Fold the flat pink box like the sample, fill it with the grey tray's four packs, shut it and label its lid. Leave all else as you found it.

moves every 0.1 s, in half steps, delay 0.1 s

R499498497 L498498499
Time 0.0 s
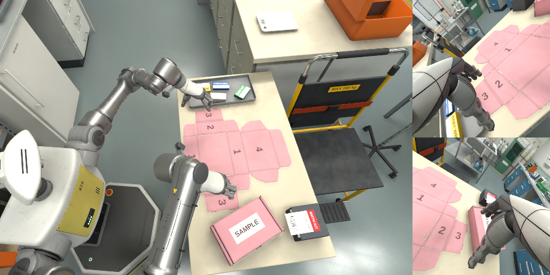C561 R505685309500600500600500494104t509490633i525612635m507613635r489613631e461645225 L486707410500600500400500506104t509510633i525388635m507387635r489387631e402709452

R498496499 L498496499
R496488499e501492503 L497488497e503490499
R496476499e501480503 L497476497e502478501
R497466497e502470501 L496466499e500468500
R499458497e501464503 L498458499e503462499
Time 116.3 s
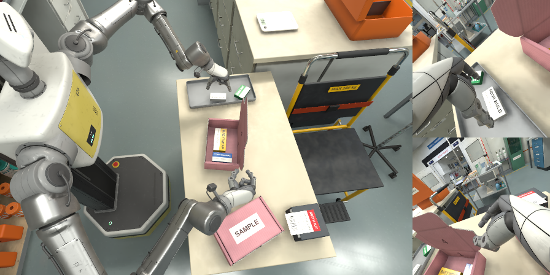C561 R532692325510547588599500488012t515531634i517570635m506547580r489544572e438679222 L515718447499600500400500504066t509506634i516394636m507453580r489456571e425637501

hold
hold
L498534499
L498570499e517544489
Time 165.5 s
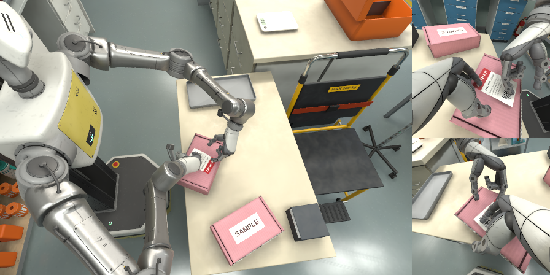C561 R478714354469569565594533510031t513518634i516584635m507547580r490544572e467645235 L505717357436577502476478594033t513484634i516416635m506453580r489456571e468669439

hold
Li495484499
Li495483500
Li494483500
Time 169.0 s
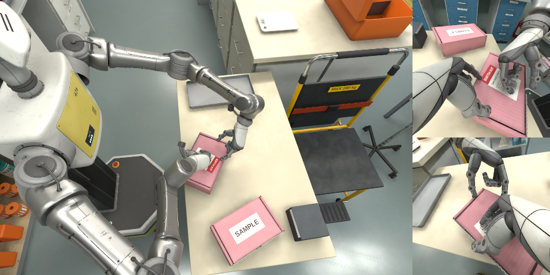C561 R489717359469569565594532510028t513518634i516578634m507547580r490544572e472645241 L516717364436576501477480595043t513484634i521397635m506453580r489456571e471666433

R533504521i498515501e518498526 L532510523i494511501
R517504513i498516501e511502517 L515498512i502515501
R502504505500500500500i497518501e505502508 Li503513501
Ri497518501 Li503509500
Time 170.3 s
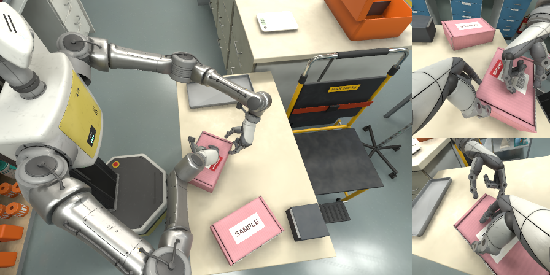C561 R496717363469569566594532511030t513518634i517583635m507547580r490544572e476644246 L524719368436577503475475594036t513484634i516411635m506453580r489456571e473663427

hold
R500502500t500497500i496522499 L494488504i503513500
R497486497498502499500t499493500i496526498 L493468506i503513499
R485478488497502486500t498490500i496529496 L487448518
R464482476498502465500t498490500i497523495 L479434537i499498500
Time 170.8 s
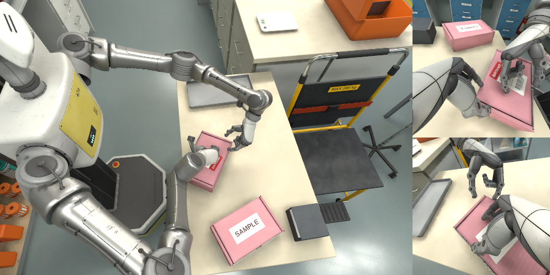C561 R496715363471570566595530510044t513514634i514602635m507547580r490544572e475643245 L524715369436577503476476594030t513484634i519423635m506453580r489456571e473662428

R447486465501502447500i502497501e452570452 L469434559i498491500
R441488458503504441500i503485503 L459440579i498491500
R445496460502504443500i503483503 L452452597e469486599
R451512460502502449500i501491501 L449464611i499498500e462486601
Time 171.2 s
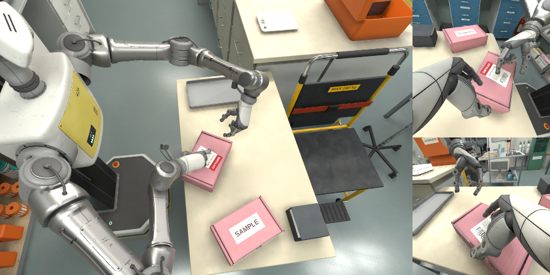C561 R487712355500575566599493508052t511506634i515602635m507547580r490544572e466654236 L517702383437577504476476594034t513484634i517415635m506453580r489456571e470659446

R457526460502502456500 L457474597
R468536460502502462500 L476488551
R484534464502502471500i500499500e459534478 L492496514
R505524474
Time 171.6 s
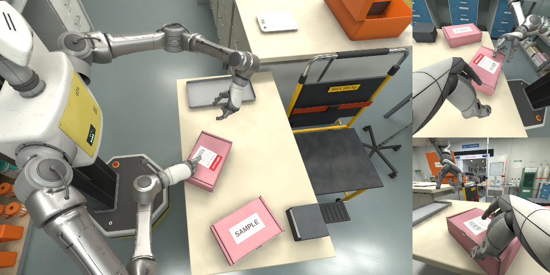C561 R481717346524572566593463507050t511506634i516597635m507547580r490544572e453669229 L510697398436577503476476594035t513484634i516414635m506453580r489456571e462657463

R525510486501500496500
R536502490
R538500489
R543498488e508476497
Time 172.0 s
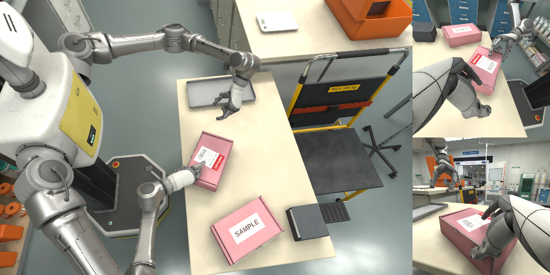C561 R487720343527570566591459506050t511505634i516596635m507547580r490544572e451668226 L510698398436577503476476594035t513484634i516414635m506453580r489456571e462657463

R540498490e511478500 L498498499
R538498491e510482502
R526498495t500502499
R508494501
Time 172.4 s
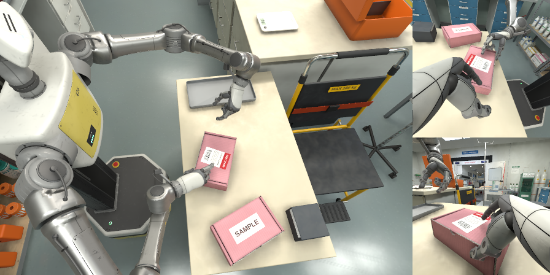C561 R495720340527570566591460506051t511505634i516596635m507547580r490544572e452664226 L510698398436576503476476594035t513484634i516414635m506453580r489456571e462657463

R493476502
R482442497t500501500
R479420481t500500501e487444473
R485416460e472422461
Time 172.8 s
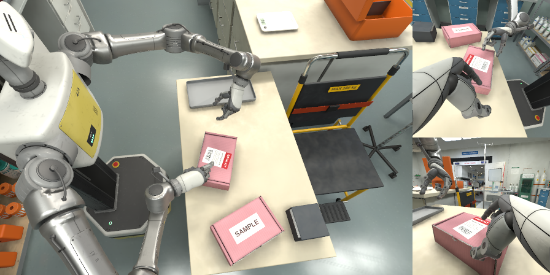C561 R494712340527570566591459506049t511507633i516596635m507547580r490544572e452661224 L510698398436576503476476594035t513484634i516414635m506453580r489456571e462657463

R495424434t500499500e445408447
R506434406e418398441
R508452411
R504476450500498500500
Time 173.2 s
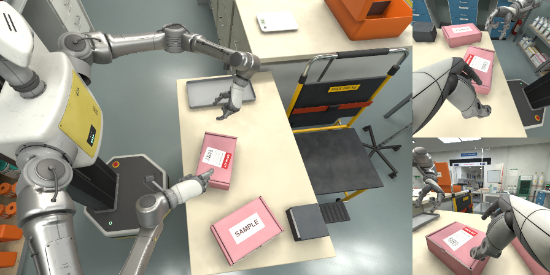C561 R494696322527570566591459506050t511506634i516596635m507547580r490544572e436637211 L510697398436576503476476594035t513484634i516414635m506453580r489456571e462657463

hold
hold
hold
R497498501
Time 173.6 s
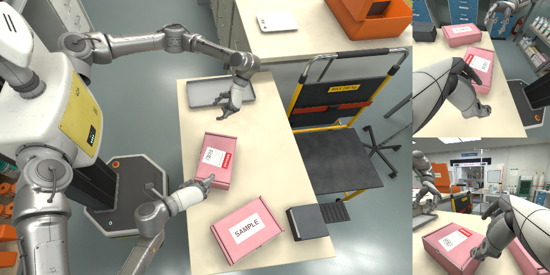C561 R495695320526570566591460507050t511506633i516596635m507547580r490544572e434635210 L510698398436576503476476594035t513484634i516414635m506453580r489456571e463657463

hold
R495496502 L496498500
hold
hold
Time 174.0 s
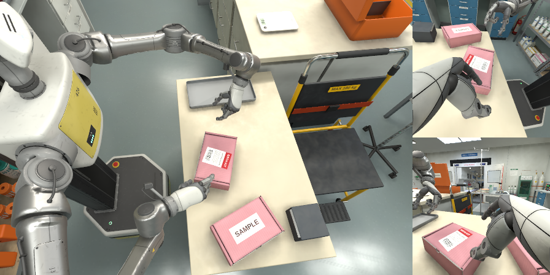C561 R494695320526570566591460507050t511506633i516596635m507547580r490544572e434635210 L510697398436577503476476594035t513484634i516414635m506453580r489456571e462657463

hold
hold
hold
hold
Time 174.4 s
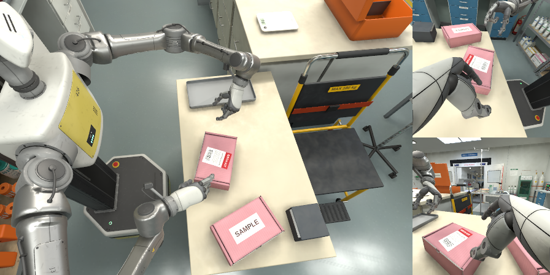C561 R494695320526570566591459507050t511506633i516596635m507547580r490544572e434635210 L510698398436576503476476594035t513484634i516414635m506453580r489456571e462657463

hold
hold
hold
hold
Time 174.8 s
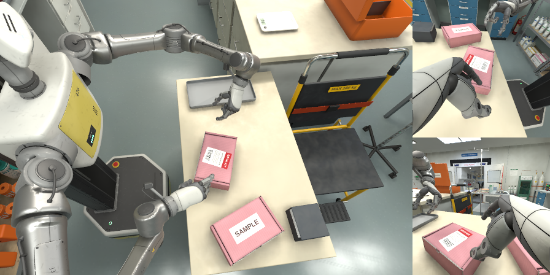C561 R494695320526570566591459507050t511506633i516596635m507547580r490544572e434635210 L510698398436576503476476594035t513484634i516414635m506453580r489456571e462657463

done
